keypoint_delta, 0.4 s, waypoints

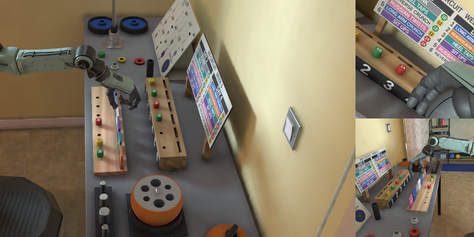R -116 1122 1426, 4 100 1, 99 -4 13, 40, tips 20 26 149, 31 86 150, 8 86 150, -14 48 79. Base. Camera 1254, 5 63 77, 100 -8 0

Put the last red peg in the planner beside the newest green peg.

R419522501493500498502500502t500500500i500501500m500500500r500500500 B500500500
